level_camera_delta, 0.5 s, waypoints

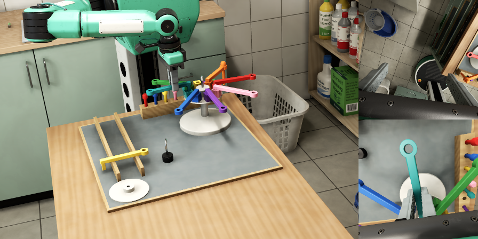R -86 767 1706, 1 100 0, -32 1 95, 13. L 372 556 1897, 0 100 0, -90 0 -44, 110. Base. Camera 1794, -4 46 89, 100 9 0

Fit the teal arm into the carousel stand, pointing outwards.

R500513500500500500487 L500500500500500500500 B500500500
